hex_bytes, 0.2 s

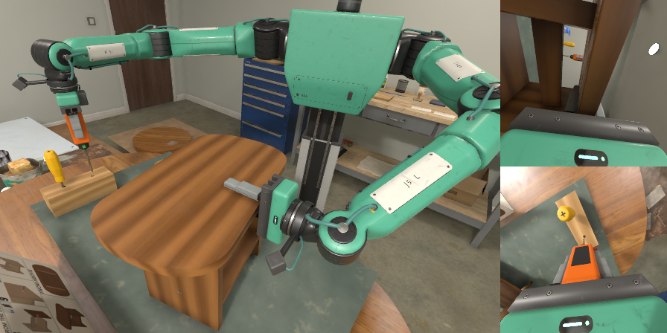R -488 347 710, 1 100 0, -56 0 83, 42. L -16 301 398, -85 0 53, 0 -100 0, 18. Base. Camera 772, 3 53 85, 100 -6 0

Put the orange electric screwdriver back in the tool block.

80580C80A7FD80C800B5A803813808800800800FFF800800800
